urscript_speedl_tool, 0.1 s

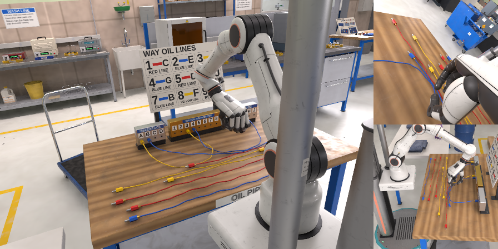R 179 520 1053, 0 100 2, 79 1 -62, 3, tips 24 49 154, 25 85 157, 9 61 105, -14 57 94, -30 56 85. Base. Camera 590, -3 41 91, 100 6 0

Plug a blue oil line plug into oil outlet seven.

speedl(in_tool([0.176, 0.162, 0.024, -0.03, 0.00, 0.74]), a=5)
rq_move(250)
set_thumb([0.000, 0.000, 0.000])
set_index([0.000, 0.000, 0.000])
set_middle([0.000, 0.000, 0.000])
set_ring([0.000, 0.000, 0.000])
set_little([0.000, 0.000, 0.000])
set_base([0.000, 0.000, 0.00])
